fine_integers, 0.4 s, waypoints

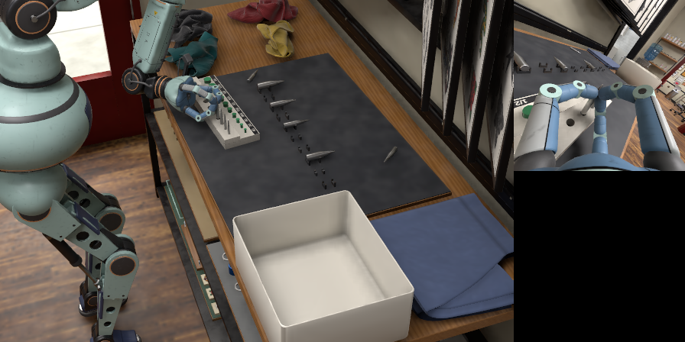R 379 -137 92, 61 -79 2, -79 -61 -1, 0, tips 0 -11 132, 6 4 132, -4 4 132. Base. Camera -51 -1704 1151, 25 74 -62, 94 -34 -3
37866,-13713,9178,16508,-8183,16955,30,0,-1122,13235,601,368,13216,-444,430,13239,0,0,0

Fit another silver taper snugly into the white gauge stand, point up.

37866,-13680,8448,16519,-8182,16957,0,0,-95,12588,-699,-432,12003,960,-567,11934,-1,2,0
